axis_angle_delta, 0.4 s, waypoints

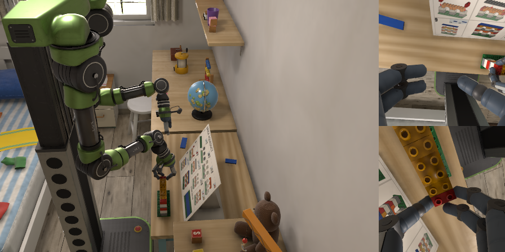R 323 2 108, -10 2 -99, -95 30 10, 17, tips 0 -18 145, 12 23 146, -12 8 143. L 354 175 255, 12 1 -99, -3 -100 -2, 39, tips 0 29 130, 12 -27 131, -12 -27 131. Base. Camera 320 -1161 1305, 8 79 -61, 100 -9 2

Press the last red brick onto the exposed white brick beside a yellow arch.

right position: 0.0 0.0 -0.1; rotation: 0.57 0.77 0.30 0.1; gripper: 2.0; thumb: 0.0 -0.2 0.0; index: 0.0 0.3 0.0; middle: 0.0 0.2 0.0
left position: 0.0 0.0 0.0; gripper: 3.8; thumb: 0.0 -0.1 -0.1; index: 0.0 0.0 0.0; middle: 0.0 0.0 0.0
base: 0.0 0.0 0.0
